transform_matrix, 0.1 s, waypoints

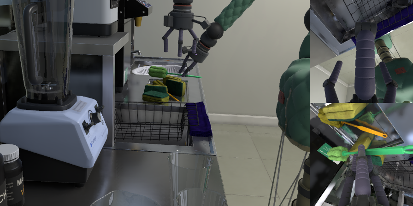R 558 -356 333, 52 -14 -84, -81 23 -54, 17. L 581 62 489, 0 0 -100, 0 -100 0, 102. Camera 587 1455 716, 5 -96 -28, -100 -7 4
right matrix: -0.272 -0.807 0.524 0.558 -0.962 0.232 -0.142 -0.356 -0.007 -0.543 -0.840 0.333; gripper: 0.017
left matrix: 1.000 0.000 -0.002 0.581 0.000 -1.000 0.002 0.062 -0.002 -0.002 -1.000 0.489; gripper: 0.102

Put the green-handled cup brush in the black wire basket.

right matrix: -0.273 -0.810 0.519 0.566 -0.962 0.227 -0.152 -0.336 0.005 -0.541 -0.841 0.334; gripper: 0.000
left matrix: 1.000 0.000 -0.001 0.582 0.000 -1.000 0.001 0.062 -0.001 -0.001 -1.000 0.489
